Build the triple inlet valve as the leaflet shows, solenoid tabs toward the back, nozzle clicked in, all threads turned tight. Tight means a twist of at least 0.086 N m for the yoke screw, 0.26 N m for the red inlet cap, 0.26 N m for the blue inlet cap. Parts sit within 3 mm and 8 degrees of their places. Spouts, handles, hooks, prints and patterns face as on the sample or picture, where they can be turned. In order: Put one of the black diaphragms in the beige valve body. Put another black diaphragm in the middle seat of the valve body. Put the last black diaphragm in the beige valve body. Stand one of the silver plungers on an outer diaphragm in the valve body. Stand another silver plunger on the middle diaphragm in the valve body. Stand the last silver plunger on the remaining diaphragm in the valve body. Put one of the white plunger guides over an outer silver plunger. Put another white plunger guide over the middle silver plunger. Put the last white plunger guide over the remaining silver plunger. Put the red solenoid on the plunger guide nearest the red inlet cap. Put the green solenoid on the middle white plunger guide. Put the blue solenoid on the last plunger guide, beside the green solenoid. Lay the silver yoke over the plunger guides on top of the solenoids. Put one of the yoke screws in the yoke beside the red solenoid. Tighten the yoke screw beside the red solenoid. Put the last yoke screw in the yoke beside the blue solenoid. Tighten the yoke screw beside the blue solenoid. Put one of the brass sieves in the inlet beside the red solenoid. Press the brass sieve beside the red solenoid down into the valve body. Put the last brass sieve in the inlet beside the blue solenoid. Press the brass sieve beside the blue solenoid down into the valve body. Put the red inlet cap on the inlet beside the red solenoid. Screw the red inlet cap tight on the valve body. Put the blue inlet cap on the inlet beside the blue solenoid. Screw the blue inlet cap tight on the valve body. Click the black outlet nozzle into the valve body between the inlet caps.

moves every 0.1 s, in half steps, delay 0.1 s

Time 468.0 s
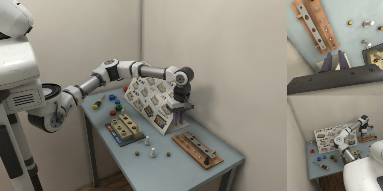C528 R539641444498600501406498465021e461590486

R502550500
R500532500
R500518500
R500508500
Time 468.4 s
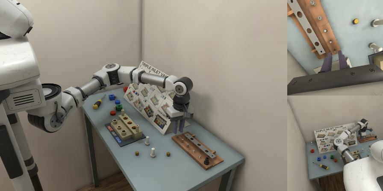C528 R539650444499600500406499465021e461596488

hold
hold
R500500500
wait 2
R500514500
R500528500
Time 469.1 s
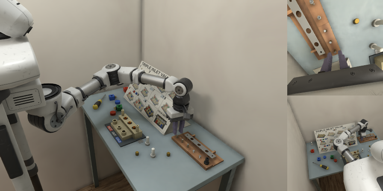C528 R539651444499600500406499465021e461597488

R500528500502498500500
R500518500
R500510498
R500504500
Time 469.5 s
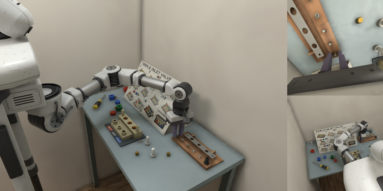C528 R539656444499600501407500464021e462599488

hold
hold
R500500500500500500486
hold
hold
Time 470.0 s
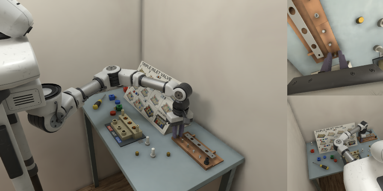C528 R539656444499600501407500464021e462599488

hold
hold
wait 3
R500492500
R500480500
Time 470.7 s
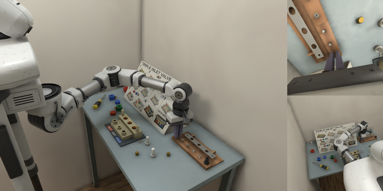C528 R539656444499600501407500464007e462599488

R500462500e498490500
R500446500
R498428500
R496414501
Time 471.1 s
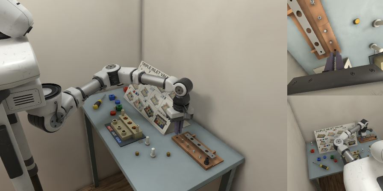C528 R539649444499600501407500464007e462596487

R491402502
R489394506
R484392509
R478394510
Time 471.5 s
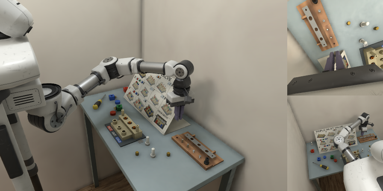C528 R538629444499600501407500464007e460586486

R467400514
R456404520500502500500
R440416530
R426428535
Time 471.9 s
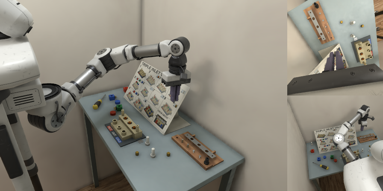C528 R531607447500600501407500464007e455576485

R417446540
R410464545
R404484547
R402500547e399502532
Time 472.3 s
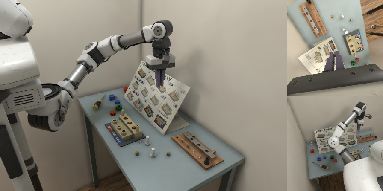C528 R514594456500600501406500465007e440572491

R402516545e387500526
R407532544e392516525
R415552541e395522519
R428572538e398522512
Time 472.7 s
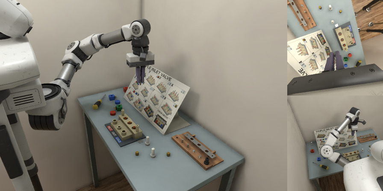C528 R491598466500600501406500465007e411574498

R442586528e417534511
R456594520e437546513
R469602515e442528504
R477604512e455522500
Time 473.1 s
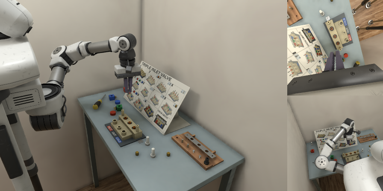C528 R480614471500600501406500465007e399580500

R486598508e473532505
R493588503
R498572502
R498556502
